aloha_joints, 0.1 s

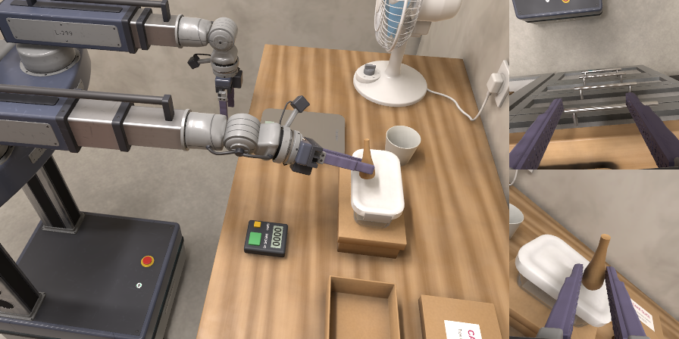R joints -1 77 88 12 -17 135, 843 -142 1077, 96 8 -29, 22 -82 52, 28. L joints 0 10 56 0 -90 0, 516 170 907, 0 0 -100, 0 100 0, 80. Torso joints 656. Camera 722 -734 1690, -10 67 -74, 99 14 0
[-0.001, 0.010, 0.056, -0.001, -1.572, 0.001, 1.00, -0.018, 0.077, 0.088, 0.201, -0.296, 2.352, 0.35, 0.656]

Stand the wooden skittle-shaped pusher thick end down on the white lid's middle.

[-0.001, 0.010, 0.056, -0.001, -1.572, 0.001, 1.00, -0.021, 0.082, 0.094, 0.226, -0.306, 2.508, 0.32, 0.656]
